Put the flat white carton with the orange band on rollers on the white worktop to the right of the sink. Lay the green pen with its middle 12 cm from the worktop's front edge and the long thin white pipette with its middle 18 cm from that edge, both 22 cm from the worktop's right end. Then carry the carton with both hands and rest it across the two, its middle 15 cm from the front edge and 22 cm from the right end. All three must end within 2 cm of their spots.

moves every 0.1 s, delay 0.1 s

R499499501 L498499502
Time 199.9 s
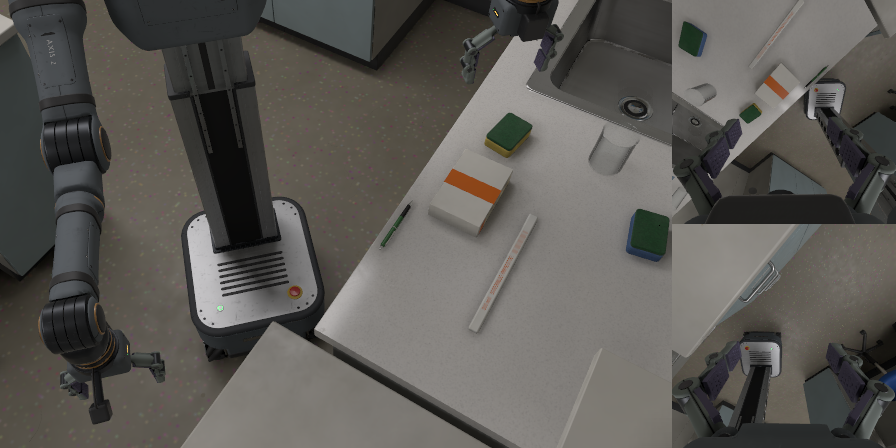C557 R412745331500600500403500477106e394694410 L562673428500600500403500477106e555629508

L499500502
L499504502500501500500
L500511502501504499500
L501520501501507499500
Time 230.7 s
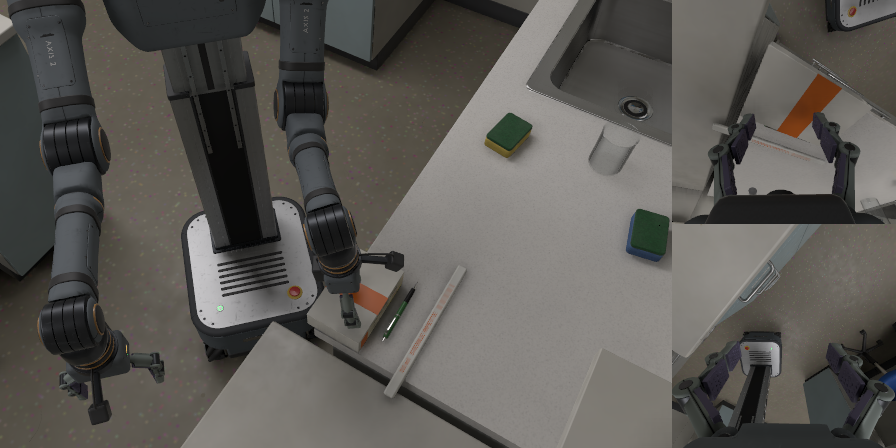C557 R412745331500600500403500478106e394694410 L505753372517599500503500600076e481712451

R542484508504522484460 L527470501491488504500
R546482509505524482500 L540475501487481506500
R548480510508524481460 L549477503484477508500
R549478511510524481460 L550474504483476509500
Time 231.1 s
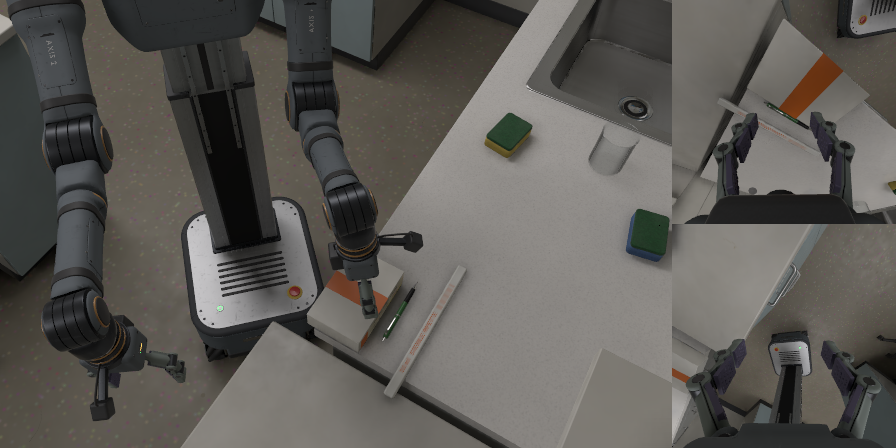C557 R425741333518598503402518502090e396694411 L513744372514599492489510599070e489713452

R547474512512523482460 L548467505482476510500
R545472513514523482460 L544460508482477511500
R543470513516522482460 L537454512484479512500
R542468514518520482468 L529449515485481513500
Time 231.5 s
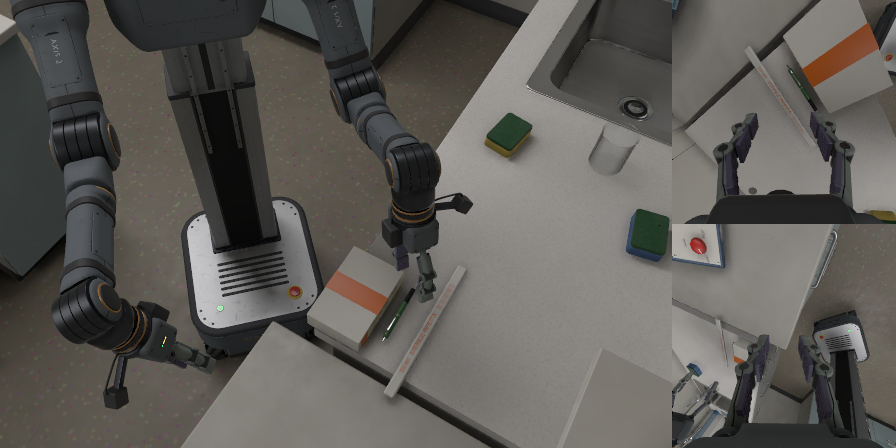C557 R443732337541591508414536535032e398693411 L531732373507596473457528586070e510713461

R540466515519519483500 L519446519486483514500
R538464516521518484500 L509445524488485515500
R535461518523517485500 L497446529493488516500
R533459519524515485500 L487449533497490516500
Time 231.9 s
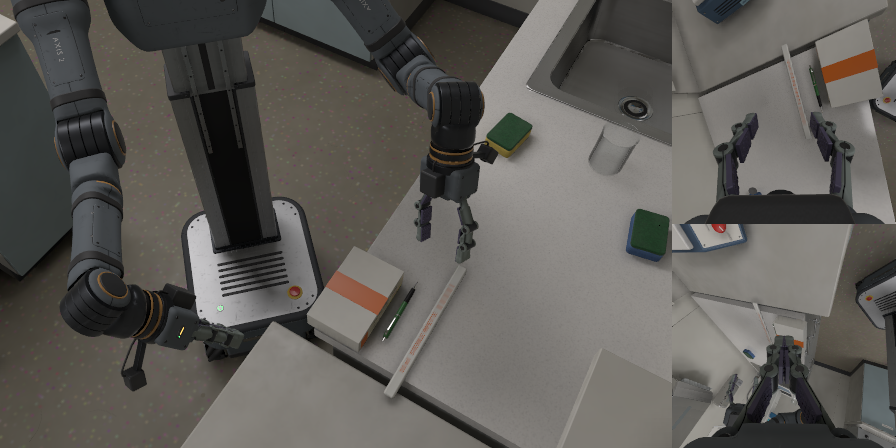C557 R459720342562577515435540564000e401691411 L540713380500590456434533567070e533705473

R531458519525514486500 L477455537502491516500
R528458519526512486500 L472461539505492515500
R525457519527510487500 L470470539508494514500
R521459519526508489500 L472477536509495512500
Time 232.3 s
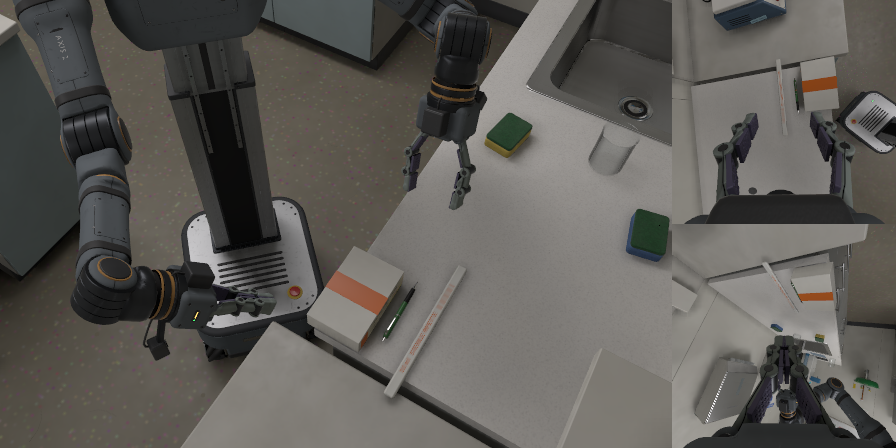C557 R472705348577559523455526585000e403690411 L533696392488589455420518557070e549689486

R517464516523506491500 L476483531508496510500
R513471513519504493500 L480486525506497508500
R507482508512503495500 L488492516504499505500
L494496508
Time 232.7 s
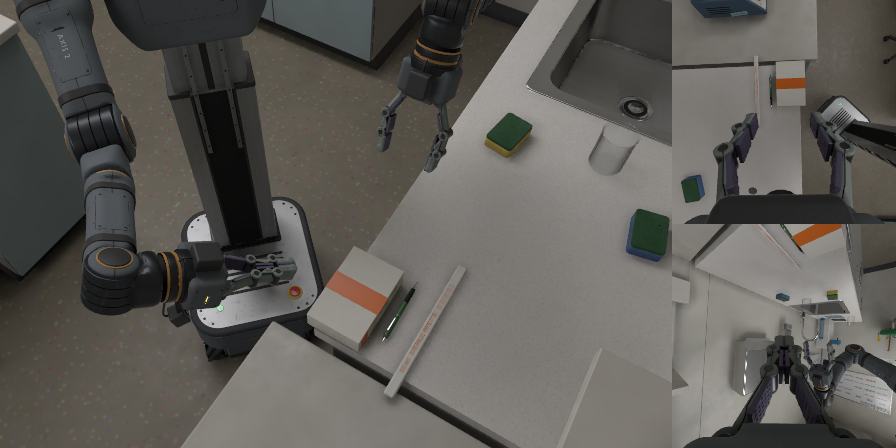C557 R479692354586541531465503593000e405690411 L524689404479590463415503553070e556675494

R499498502
hold
hold
hold
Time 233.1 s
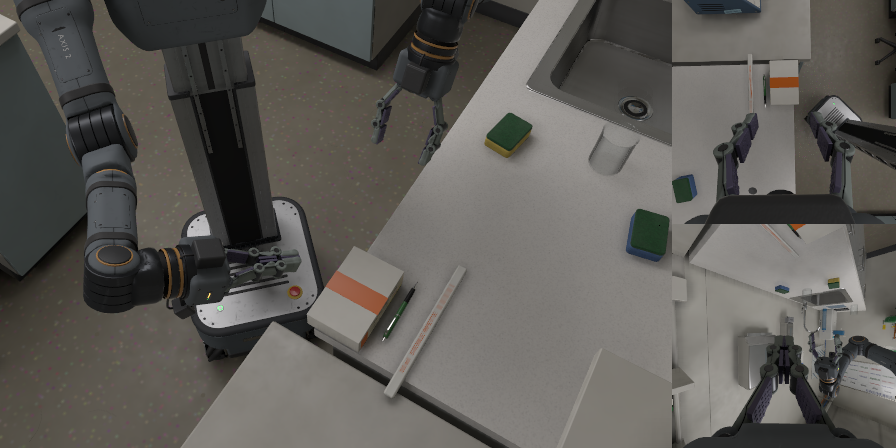C557 R480690355587538532466500594000e405690411 L523688405477591464415500553070e557673495

hold
R498499502
R497498503 L499499503
hold
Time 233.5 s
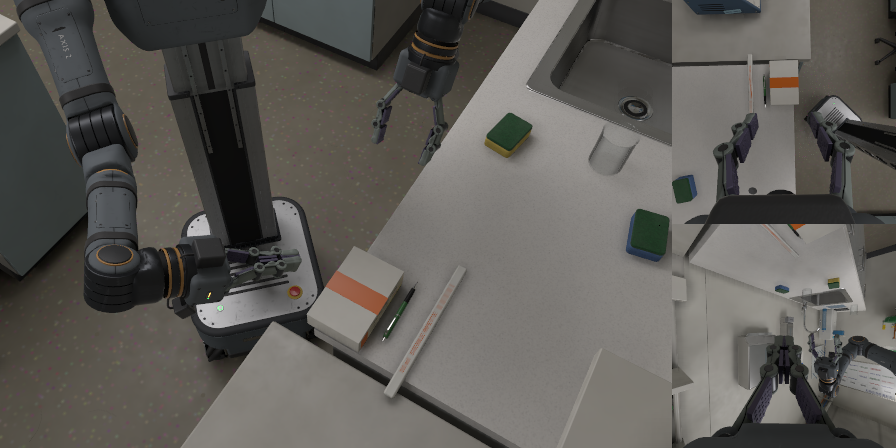C557 R480690355587537532466500594000e405690411 L523688406477591464415500553070e557673495

hold
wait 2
R499501501 L499500502
R499504501e500502498 L498504502e499508499
R498509501e500508498 L498509502e499514499
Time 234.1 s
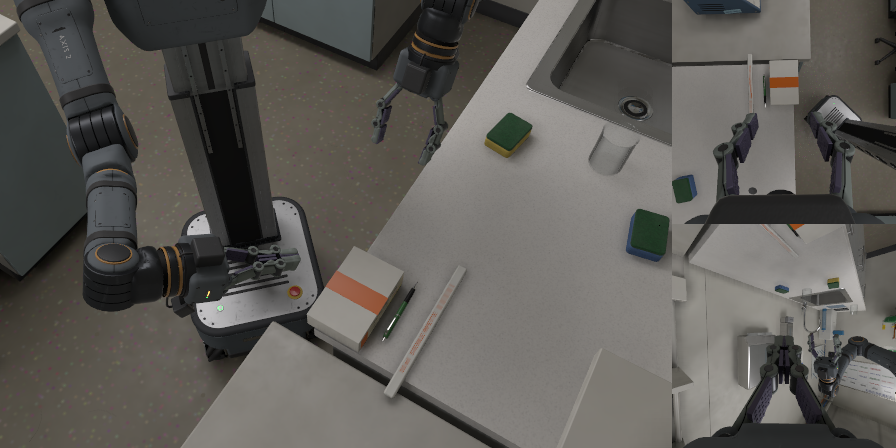C557 R480690355587537532466500594000e405691412 L523688406477591464415500553070e557672496

R498515502e500515498 L499515503e499520498
R498520501e500519498 L499520502e499524499
R499525501e500521499 L499525502e500523501
R499527501e500522499 L499527502e500520504
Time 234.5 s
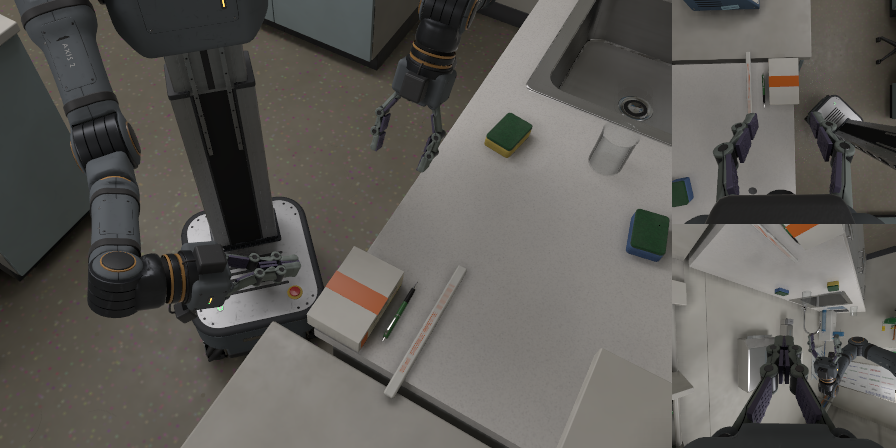C557 R480697355587538532466500594000e405698412 L523695406477591464415500553070e557679496

R498525502e500522499 L499525502e500521502
R498521502e500520498 L499521503e500524500
R498519501e500519498 L499520503e499526498
R499521501e500520498 L499521502e499526499
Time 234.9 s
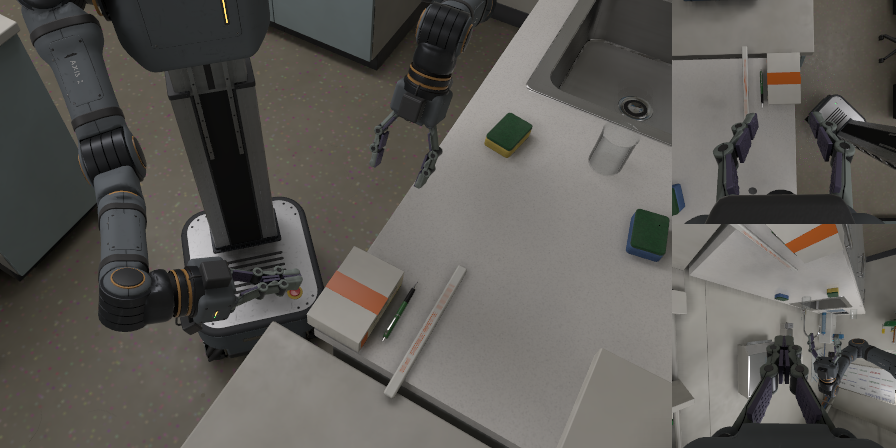C557 R480705355587537532466500594000e405705412 L523703406477591464415500553070e557684497

R499521501e500520498 L499522502e499526499
R499521501e500520498 L499521502e499526498
R498520501e500520498 L499520502e499526498
R498520501e500520498 L499520502e499525498
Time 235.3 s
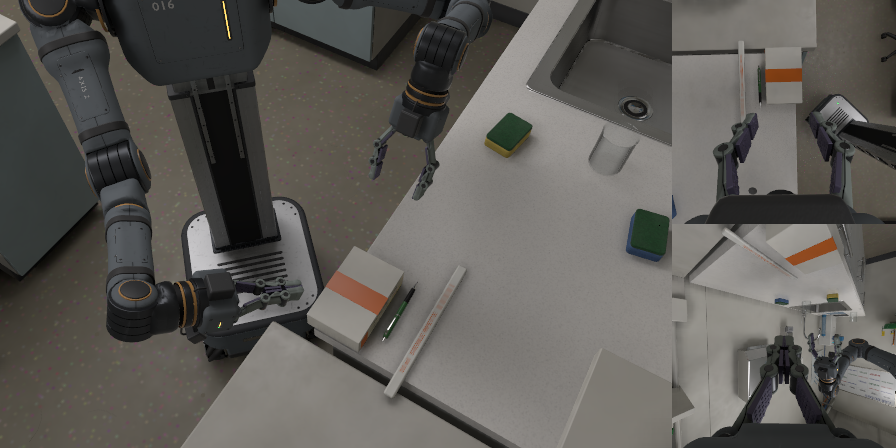C557 R480714355587537532466500594000e405713412 L523712406477591464415500553070e557693497

R498520501e500520498 L499521502e499525498
R499521501e500520498 L499521502e499526498
R499521501e500520498 L499521502e499526498
R499520502e500520498 L499520502e499525498
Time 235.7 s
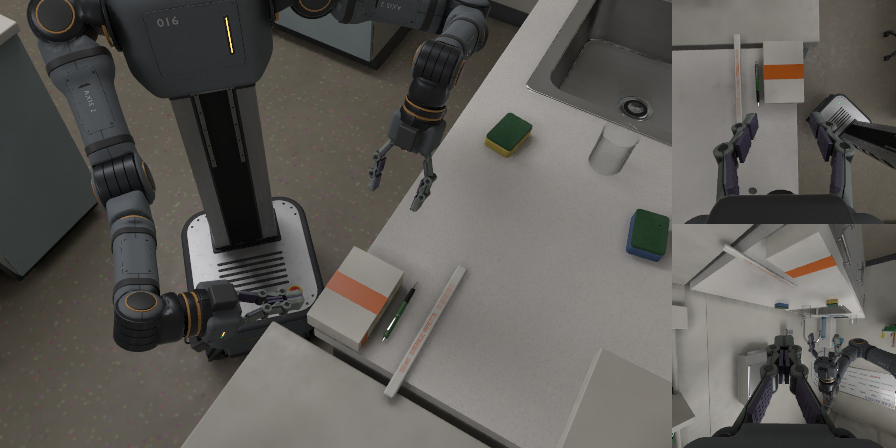C557 R480723355587537532466500594000e405723412 L523721406477591464415500553070e557703497

R498520502e500520499 L499520503e500524499
R498521502e500520499 L499521503e500524500
R498521501e500520498 L499521502e499525499
R499520501e500519498 L499521502e499525498
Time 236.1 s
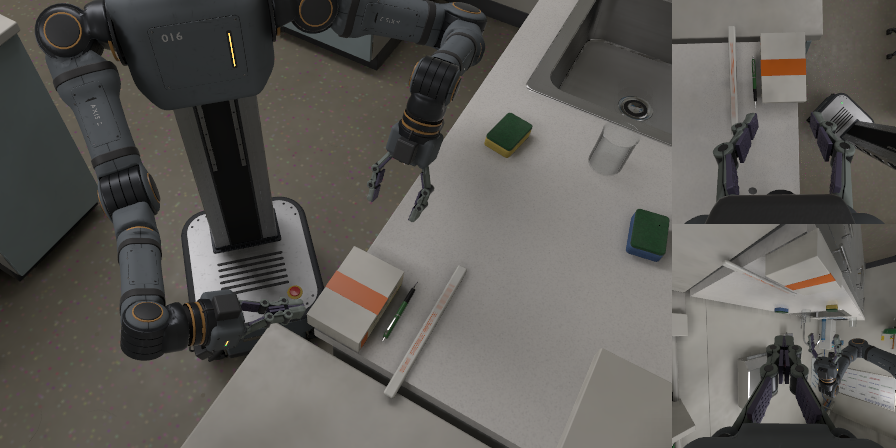C557 R480730355587537532466500594000e405730412 L523728406477591464415500553070e557709497

R499520501e500519498 L500521502e499525498
R499521501e500520498 L500521502e499525499
R499522501e500521498 L499521502e499525499
R499521501e500521498 L499521502e499526498
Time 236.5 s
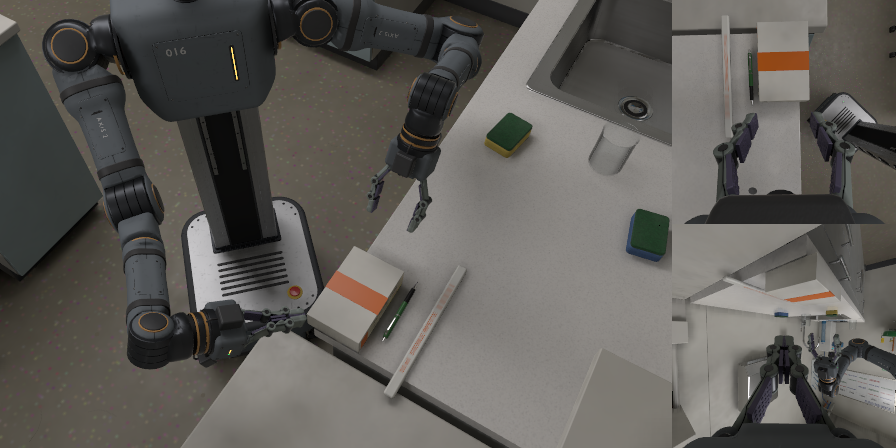C557 R480739355587537532466500594000e405740412 L523737406477591464415500553070e557720497

R498521501e500521498 L499521502e499527498
R498520501e500521498 L499521502e499527498
R498520501e500521498 L499520502e499528497
R499517501e501520498 L499517502e498530494
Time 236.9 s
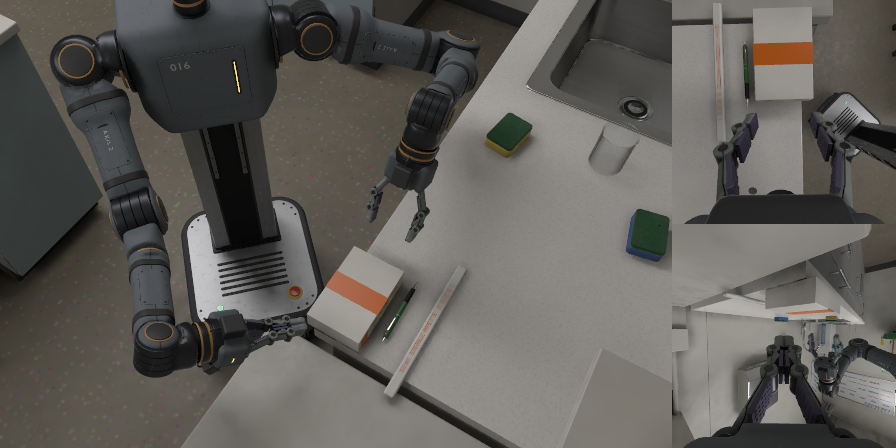C557 R480747355587537532466500594000e405748412 L523746406477591464415500553070e557728497

R499512501e501515498 L499513502e498526494
R499506501e501508498 L499507502e499517496
hold
hold
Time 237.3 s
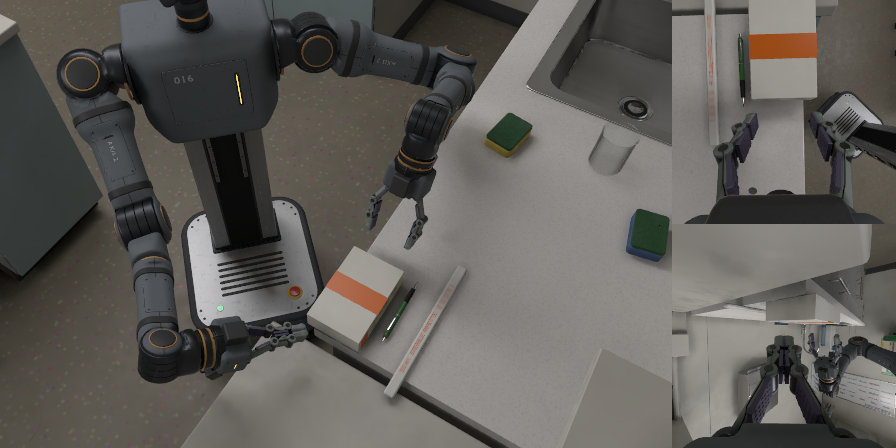C557 R480752355587537532466500594000e405753412 L523750406477591464415500553070e557734496

hold
hold
hold
R504511504 L498510500
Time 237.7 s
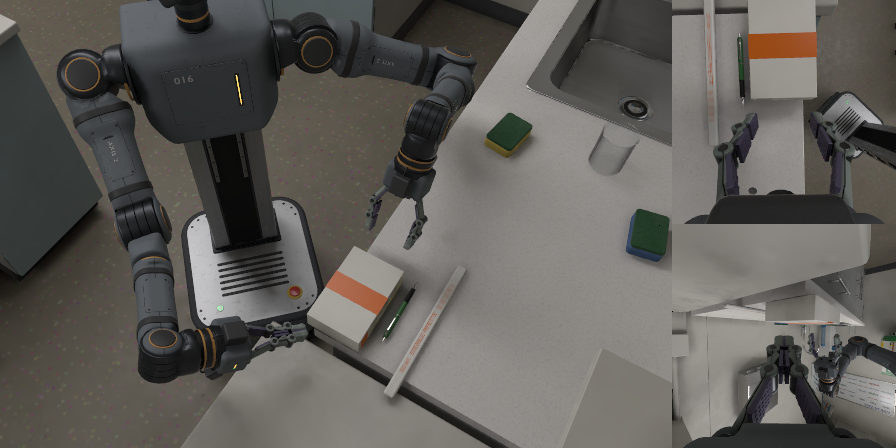C557 R480752355587537532466500594000e405753412 L523750406477591464415500553070e557735496

R508522506 L497520498
R512530508500499500500 L496527497500499500500
R512528507 L497526497
R510523508 L496520496
